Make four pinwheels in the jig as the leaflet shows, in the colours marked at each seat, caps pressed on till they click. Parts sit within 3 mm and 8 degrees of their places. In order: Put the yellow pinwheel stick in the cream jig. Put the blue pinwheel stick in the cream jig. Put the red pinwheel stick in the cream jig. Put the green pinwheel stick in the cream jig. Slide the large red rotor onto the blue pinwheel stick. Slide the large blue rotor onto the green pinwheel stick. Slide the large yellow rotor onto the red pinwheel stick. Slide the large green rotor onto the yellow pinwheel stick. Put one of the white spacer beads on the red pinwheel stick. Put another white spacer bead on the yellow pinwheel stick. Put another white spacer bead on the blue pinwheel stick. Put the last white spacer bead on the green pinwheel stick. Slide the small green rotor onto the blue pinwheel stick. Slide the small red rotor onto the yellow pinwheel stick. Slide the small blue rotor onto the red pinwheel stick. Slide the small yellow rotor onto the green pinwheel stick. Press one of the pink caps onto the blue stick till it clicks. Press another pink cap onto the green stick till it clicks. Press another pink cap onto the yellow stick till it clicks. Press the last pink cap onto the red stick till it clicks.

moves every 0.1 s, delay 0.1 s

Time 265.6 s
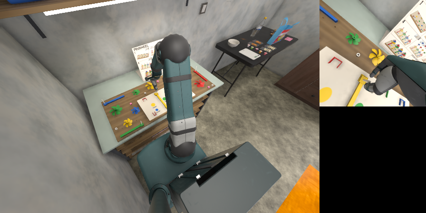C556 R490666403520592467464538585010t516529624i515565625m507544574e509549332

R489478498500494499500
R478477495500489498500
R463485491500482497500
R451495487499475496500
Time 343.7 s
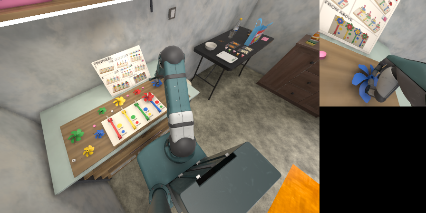C556 R492681437500600500484500599003t518533606i519559608m507544569e510565349

Ri501494497m500500497
hold
R499500499m500500497
R497497495500499500500
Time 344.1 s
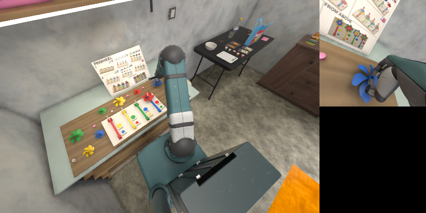C556 R492680437500600500484500599003t518533607i519559608m507544566e510565348

R493493489500498500500
R487487480500497500500m500501498
R481482471500496500500
R477478465500494500500
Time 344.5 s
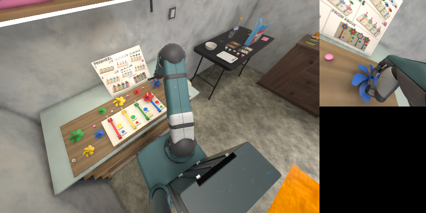C556 R489678432500600500481500598003t518533607i519559608m507544564e509561345

R475476462500493500500
R474476461499493500500
R474476460499493500500
R473478460499493500500
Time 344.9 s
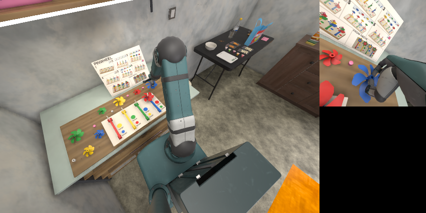C556 R480668417500600501473500596003t518533607i519559608m507545562e507550333

R472482459499492500500
R471489458499491500500
R470494457500491500500
R470498456499490500500
